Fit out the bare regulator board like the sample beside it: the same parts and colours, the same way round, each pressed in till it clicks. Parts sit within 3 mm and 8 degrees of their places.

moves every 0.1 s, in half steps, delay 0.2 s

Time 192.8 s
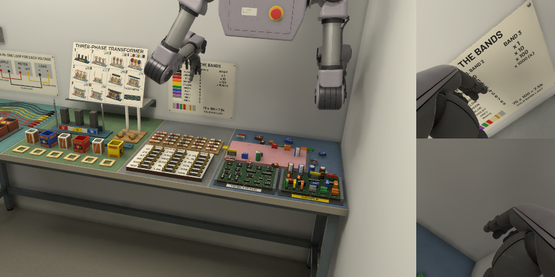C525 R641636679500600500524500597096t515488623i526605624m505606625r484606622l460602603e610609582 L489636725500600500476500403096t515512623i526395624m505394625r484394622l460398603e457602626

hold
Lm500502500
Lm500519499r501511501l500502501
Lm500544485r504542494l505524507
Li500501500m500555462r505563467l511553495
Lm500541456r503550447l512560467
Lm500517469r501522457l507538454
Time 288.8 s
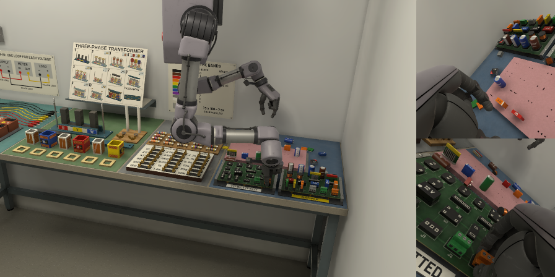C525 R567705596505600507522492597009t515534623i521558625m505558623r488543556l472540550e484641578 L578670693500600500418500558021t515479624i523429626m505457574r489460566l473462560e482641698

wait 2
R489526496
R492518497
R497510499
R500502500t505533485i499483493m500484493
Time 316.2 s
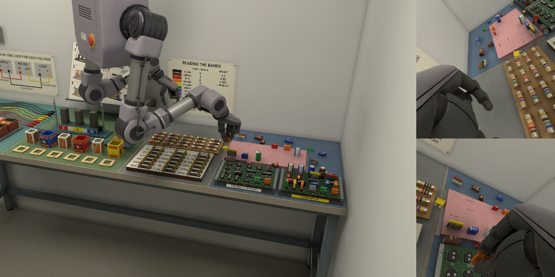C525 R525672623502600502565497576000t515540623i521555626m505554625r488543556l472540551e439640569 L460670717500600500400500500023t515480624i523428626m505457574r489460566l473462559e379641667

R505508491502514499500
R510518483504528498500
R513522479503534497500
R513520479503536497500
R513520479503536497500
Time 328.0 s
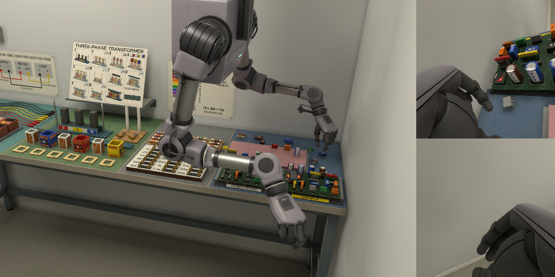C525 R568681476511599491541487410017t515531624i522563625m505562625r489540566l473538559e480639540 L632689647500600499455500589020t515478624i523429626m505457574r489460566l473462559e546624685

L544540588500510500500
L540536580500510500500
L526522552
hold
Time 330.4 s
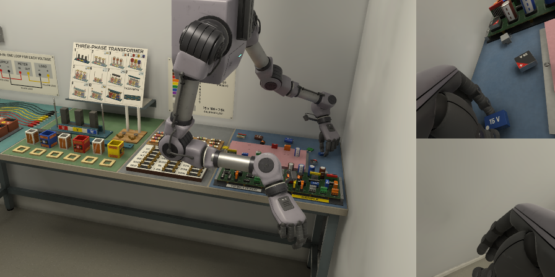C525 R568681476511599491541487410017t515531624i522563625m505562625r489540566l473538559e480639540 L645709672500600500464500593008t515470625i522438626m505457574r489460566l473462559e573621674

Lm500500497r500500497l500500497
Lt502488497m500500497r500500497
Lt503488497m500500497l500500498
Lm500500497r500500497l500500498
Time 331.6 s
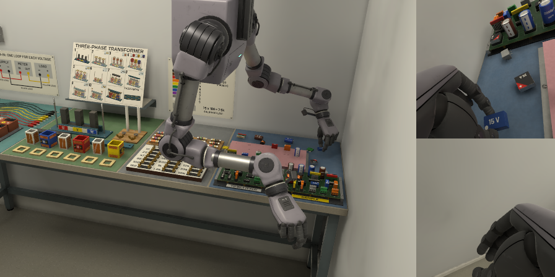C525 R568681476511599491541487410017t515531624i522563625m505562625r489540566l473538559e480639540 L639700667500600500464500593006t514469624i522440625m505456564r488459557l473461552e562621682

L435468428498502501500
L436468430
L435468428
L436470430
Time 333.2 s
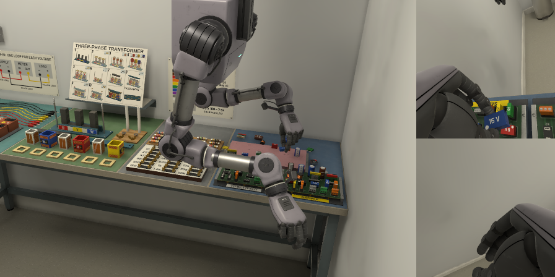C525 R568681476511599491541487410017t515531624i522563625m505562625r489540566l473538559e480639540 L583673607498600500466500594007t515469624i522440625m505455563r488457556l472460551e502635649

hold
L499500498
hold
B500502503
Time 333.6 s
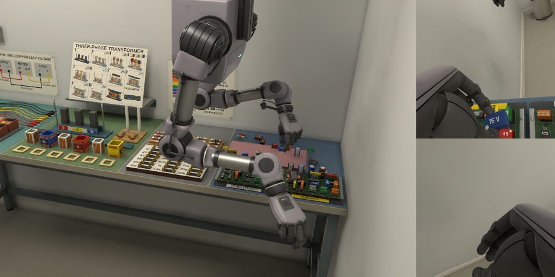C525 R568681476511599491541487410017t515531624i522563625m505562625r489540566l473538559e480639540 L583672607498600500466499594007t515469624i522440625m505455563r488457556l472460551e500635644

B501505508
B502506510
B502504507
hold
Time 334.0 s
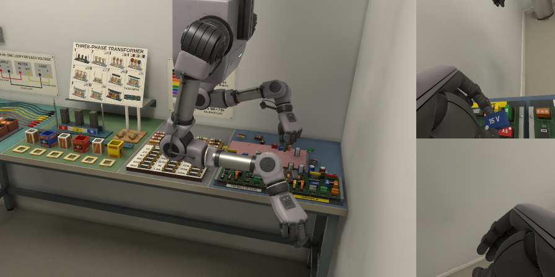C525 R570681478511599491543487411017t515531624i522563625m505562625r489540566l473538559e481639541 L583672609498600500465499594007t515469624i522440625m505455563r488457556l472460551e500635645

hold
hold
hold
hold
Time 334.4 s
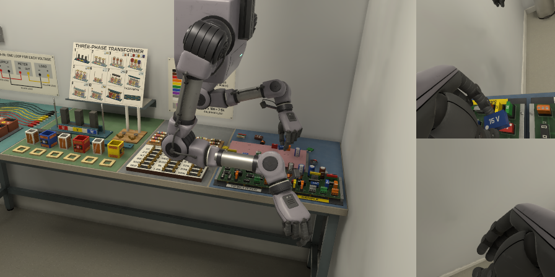C525 R572681479511599491543487411017t515531624i522563625m505562625r489540566l473538559e482639541 L583672610498600500464499593007t515469624i522440625m505455563r488457556l472460551e500635646

hold
L465528500500510500500
L429556499501520502500
L410568499499524503500
L414566499498526501500
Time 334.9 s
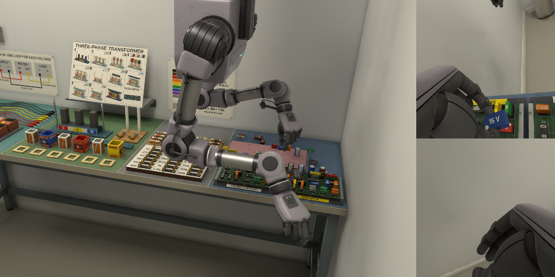C525 R572681479511599491543487411017t515531624i522563625m505562625r489540566l473538559e482639541 L581674610498600500467499594007t515469624i522440625m505455563r488457556l472460551e498634646

L417566500498526501500
L421564500501522502500
L443564499501516502500
L471558500500508500500
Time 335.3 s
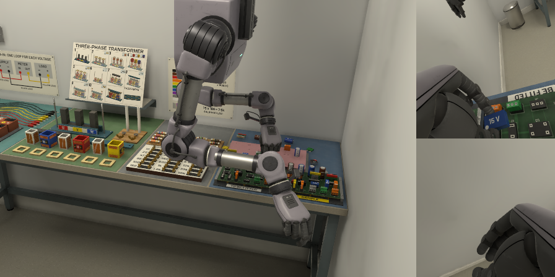C525 R572681479511599491543487411017t515531624i522563625m505562625r489540566l473538559e482639541 L562689611497600500485500599007t515469624i522440625m505455563r488457556l472460551e485627644

L491536500500504500500
hold
hold
hold
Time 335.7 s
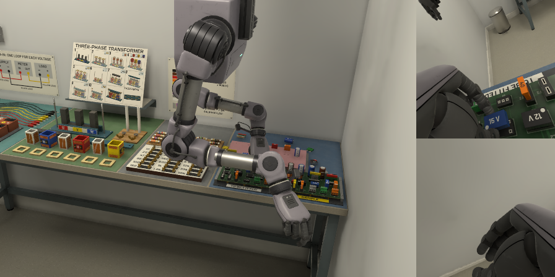C525 R572681479511599491543487411017t515531624i522563625m505562625r489540566l473538559e482639541 L554701611496600500493499600007t515469624i522440625m505455563r488457556l472460551e482625643

L503504501500506500500
L503510503497510499500
L503510503497508499500
L501510502
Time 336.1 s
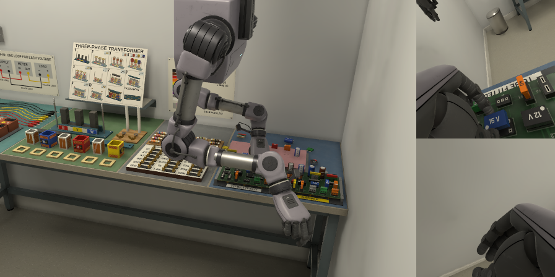C525 R572681479511599491543487411017t515531624i522563625m505562625r489540566l473538559e482639541 L554701610496600500496500600007t515469624i522440625m505455563r488457556l472460551e483626643

L499510498
L499508498
L500506500
L501506502
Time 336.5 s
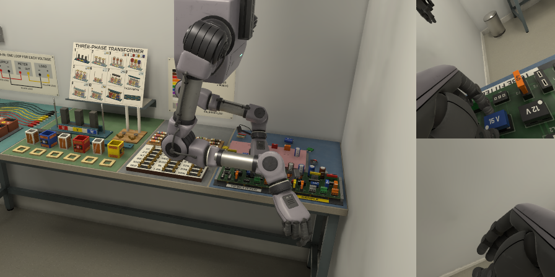C525 R572681479511599491543487411017t515531624i522563625m505562625r489540566l473538559e482639541 L554704611497600499499501600007t515469624i522440625m505455563r488457556l472460551e485627644

L500504500
L500502500
hold
hold
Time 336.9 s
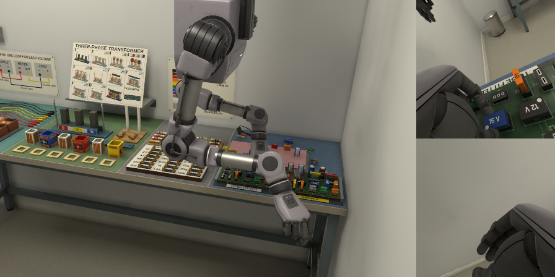C525 R572681479511599491543487411017t515531624i522563625m505562625r489540566l473538559e482639541 L554705611497600499499501600007t515469624i522440625m505455563r488457556l472460551e485627645

L500500500
Lt501491498i499508498
Lt501497499i500503499
Lt500501500i500500499
Li500499500
Lt500501500
Li500499500
Lt500503500i500497500
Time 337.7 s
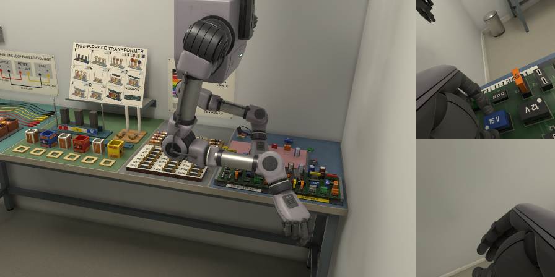C525 R572681479511599491543487411017t515531624i522563625m505562625r489540566l473538559e482639541 L554705611497600499499501600009t515470624i522438625m505455563r488457556l472460551e485627645

Lt500504500i500496500
Lt500503500m500500501r500501501l500500501
Li500498500m500501505r500502505l500501504
L500498500t500501500i500498500m500502507r500503506l500501504
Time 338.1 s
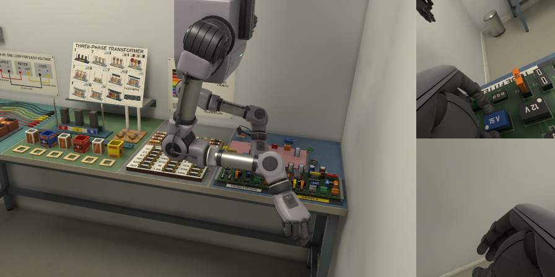C525 R572681479511599491543487411017t515531624i522563625m505562625r489540566l473538559e482639541 L554705611497600499499501600013t515473624i522435625m505455563r488457556l472460551e485627644

L500492500m500501507r500502506l500501505
L498486501m500500506r500501505l500501504
L495482502r500500504l500501503
L491480504l500501502
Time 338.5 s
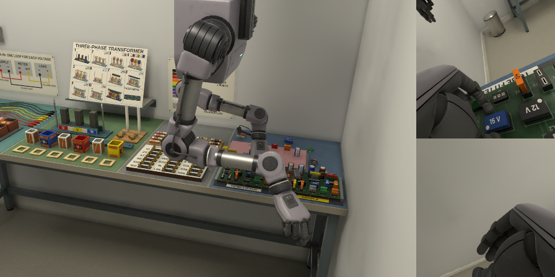C525 R572681479511599491543487411017t515531624i522563625m505562625r489540566l473538559e482639541 L554704611497600499499500600015t515474624i522432625m505457570r489460562l473461555e485627644

L493486503m500500501
Lr500500501l500501501
hold
Li500501500
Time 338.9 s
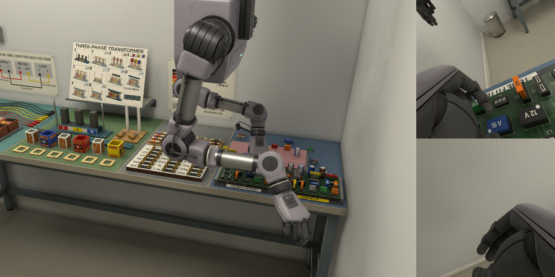C525 R572681479511599491543487411017t515531624i522563625m505562625r489540566l473538559e482639541 L553700611497600500499500600016t515475624i522432625m505457573r489460565l473462559e483625645

Lt500497500i499504500
hold
Li499504500
Lt500497500i500504500
Li500504500
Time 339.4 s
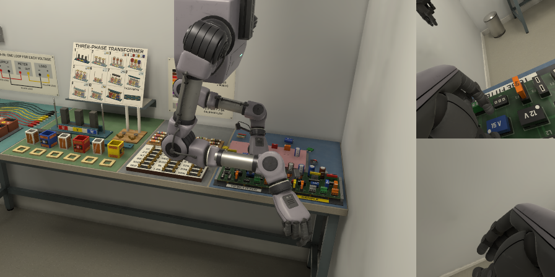C525 R572681479511599491543487411017t515531624i522563625m505562625r489540566l473538559e482639541 L553700611497600499499501600012t515473624i522435625m505457574r489460566l473463559e483625645

Lt500497500i500504500
Lt500497500i500504500
Li500504500
Lt500497501i500504500
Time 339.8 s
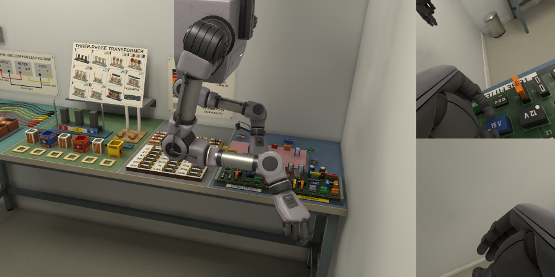C525 R572681479511599491543487411017t515531624i522563625m505562625r489540566l473538559e482639541 L553700611497600499499501600007t515470624i522440625m505457574r489460566l473463559e483625645

Lt500497501
Lt500496500
Lt500498499i500502499
Lt500494498i499506498m500500499r500500499l500500499
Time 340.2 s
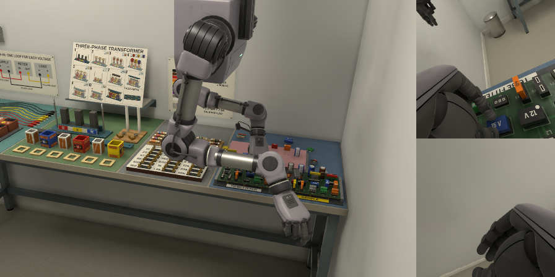C525 R572681479511599491543487411017t515531624i522563625m505562625r489540566l473538559e482639541 L553700611497600499499501600001t515467625i521444626m505457574r489460566l473463559e483625645

Lt500499500i500499500m500500501r500499500l500499500
L499504498t500497499i500502499m500499500r500500499
L499506498t501493498i500506498m500500497r500500497l500500498
L500508500t501490497i499510496r500500497l500500497
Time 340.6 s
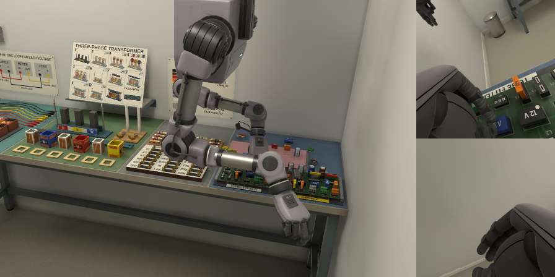C525 R572681479511599491543487411017t515531624i522563625m505562625r489540566l473538559e482639541 L553700611497600499499501600000t515462623i521448624m505457573r489460566l473463559e483625645

L499510503m500500497r500500497
L499510503t501500500i500501500m500500497r500500497l500500498
L496510502t501500500m500500497l500500498
L496514500t501495499i499506498m500500497r500500497l500500498
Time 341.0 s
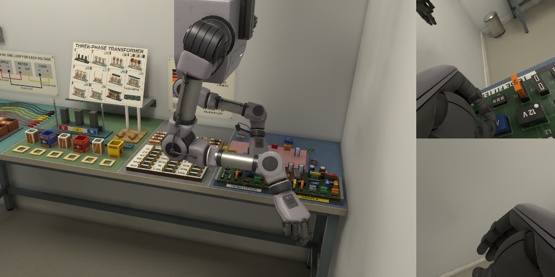C525 R572681479511599491543487411017t515531624i522563625m505562625r489540566l473538559e482639541 L553702611497600499499501600000t515459623i521450624m505457571r489460563l473462557e483626645

L496518502t501493498i499507497m500500497r500499497l500500498
L495520502m500500497l500499498
L495524502t501494498i499506497m500500497r500499498l500499498
L495528502t501495499i500505498m500499498r500499498l500499498
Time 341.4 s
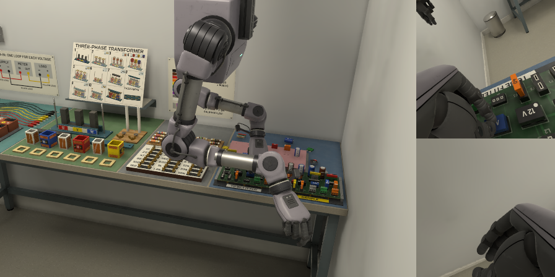C525 R572681480511599491543487411017t515531624i522563625m505562625r489540566l473538559e482639541 L553702612497600499499501600000t515458623i521450624m505456567r489459559l473462554e483625645

L493530503t501496499m500499498
L492532501t501494498i499507497r500499499l500499499
Ll500499499
Lt501493498i499508497
hold
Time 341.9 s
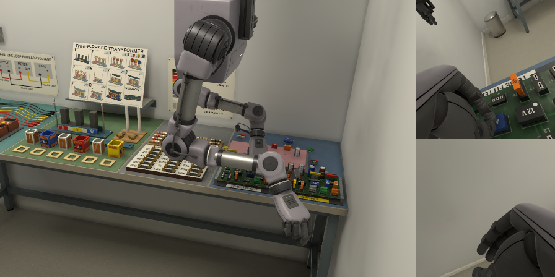C525 R572682480511599491543487411017t515531624i522563625m505562625r489540566l473538559e482639541 L553702612497600499498501600000t515458622i521449624m505455563r488458556l472461552e483625645

hold
L496512502t501494498i499506497m500500501
L499494498t501498500i500501499m500501505r500501504l500501504
L501476497t500504501i500495501m500499507r500500507l501502507
L504458498t501506502i501494502m500501509r500502509l500501506
L504446500m500500506l500501505
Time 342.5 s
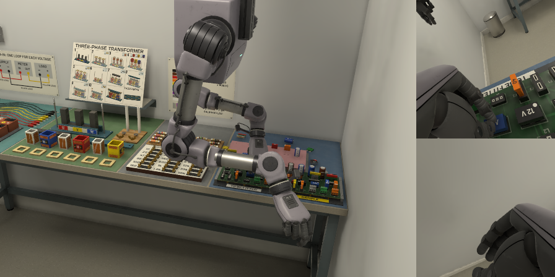C525 R572682479511599491543487411017t515531624i522563625m505562625r489540566l473538559e482639541 L552702611497600500499500600000t514459623i521449624m505456565r488458557l472460552e483626645

L505436498t500503501i500497501m500501504
L505432498
L505436498
L504462498
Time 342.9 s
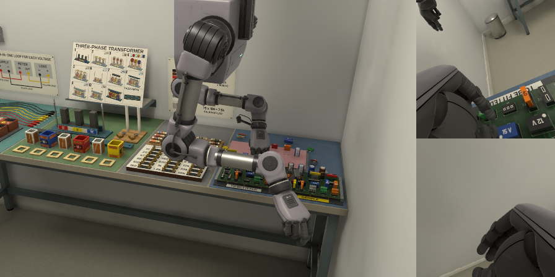C525 R572681479511599491543487411017t515531624i522563625m505562625r489540566l473538559e482639541 L553690611497600499499501600000t515464624i521443626m505456573r489460566l473462559e481624644

L502486499
hold
hold
Lt500502501i500498501m500500501
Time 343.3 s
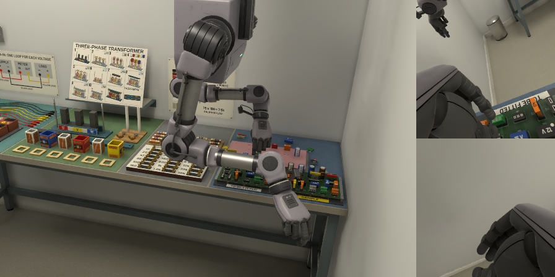C525 R572681479511599491543487411017t515531624i522563625m505562625r489540566l473538559e482639541 L554681611497600500499500600000t515464624i521443626m505457574r489460566l473462559e480623642

Lt500511502i501486503m500499512
Lt500528503i503469503m500490532
Lt500540499i504460498m500462546
Lt500536496i503467495m500441536
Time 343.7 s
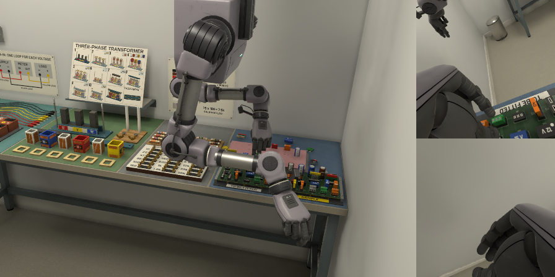C525 R572681479511599491543487411017t515531624i522563625m505562625r489540566l473538559e482639541 L554681611497600499499500600010t515471626i522434628m505457582r489460566l473462559e480624642

Lm500454518
Lm500473502
Lm500489500
hold
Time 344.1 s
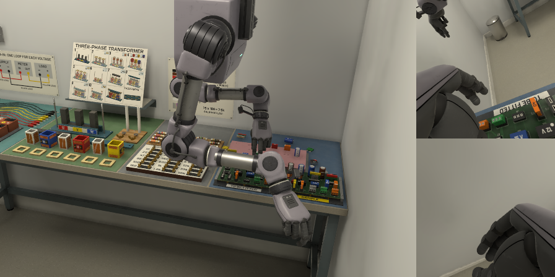C525 R572681479511599491543487411017t515531624i522563625m505562625r489540566l473538559e482639541 L554682611497600499499500600096t515510624i526395624m505402626r489460566l473462559e480624642

hold
hold
L502510539502508504500t500494501i499506501m500502499
L505522579501514508500t500490501i499510501m500505499
L507526604502516510500t500488501i499512501m500508500
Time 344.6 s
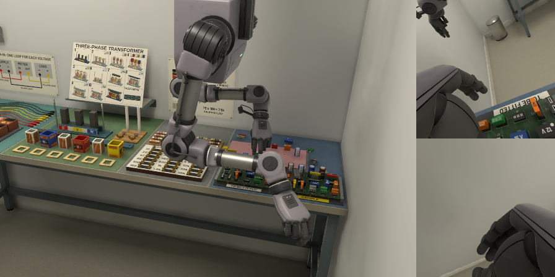C525 R572681479511599491543487411017t515531624i522563625m505562625r489540566l473538559e482639541 L554682611497600499499500600096t515512623i526395624m505394626r489460566l473462559e480624642

L505526603500516511500t500489500i499511500m500510500
L503528599501516513500t500489500i499510500m500511500
L506528601500516511500t500489500i499510500m500511500
L507526598500518511500t500489500i499511500m500511500
